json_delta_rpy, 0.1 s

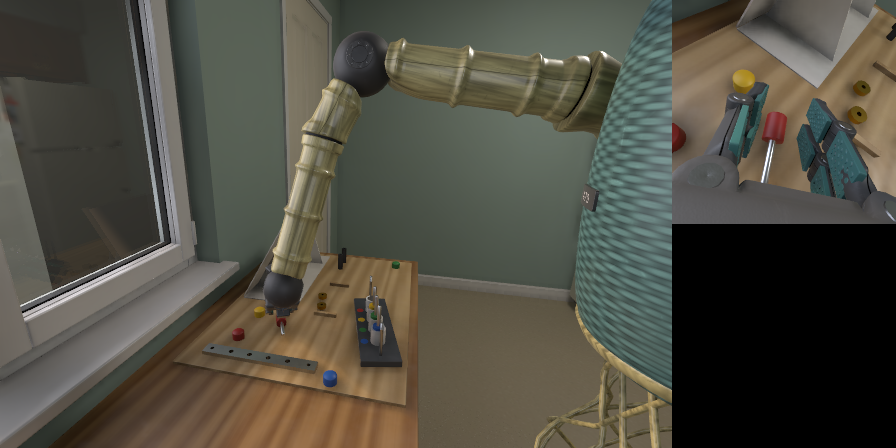R 808 -154 83, 47 -63 -62, -80 -60 0, 43. Base. Camera 332 539 563, 39 -88 -28, -91 -41 1

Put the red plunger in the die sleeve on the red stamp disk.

{"arm": {"position": {"x": 0.1, "y": 0.4, "z": -1.3}}}
